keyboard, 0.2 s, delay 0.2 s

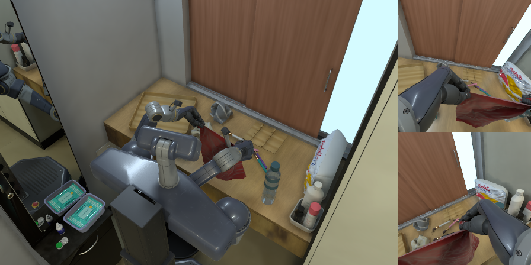R 151 1111 1011, -17 64 75, 97 0 22, 0, tips 16 43 126, 22 53 126, 5 49 126, -12 47 122, -28 49 110. L -4 1109 1132, 71 66 -24, -32 0 -95, 0, tips 14 -40 125, 20 -51 126, 3 -48 126, -13 -47 122, -28 -49 110. Base. Camera 2235, -1 72 70, 100 1 0

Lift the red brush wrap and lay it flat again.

-
